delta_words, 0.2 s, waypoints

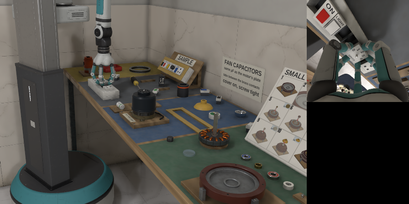R -240 480 1718, 0 100 0, 46 0 -89, 46, tips 0 -33 147, 28 -9 146, 17 24 147, -18 24 147, -28 -10 147. Base. Camera 544, 1 32 95, 100 -2 0

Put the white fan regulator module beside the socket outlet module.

R down 6 tipaway 0 close 15t500512496i487503495m497488496r503490496l513505494
